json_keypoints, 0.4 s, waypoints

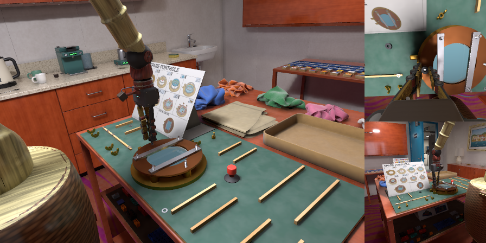R 481 137 98, 0 -1 -100, 0 -100 1, 19. Base. Camera 109 -586 487, 53 75 -40, 79 -61 -8
{"arm": {"points": [481.5, 138.0, 217.5, 481.3, 156.7, 97.4, 481.5, 117.4, 97.7]}, "base": [0.0, 0.0, 0.000]}

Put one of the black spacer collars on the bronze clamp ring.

{"arm": {"points": [482.0, 138.0, 200.0, 482.0, 147.1, 80.0, 482.1, 127.1, 80.1]}}
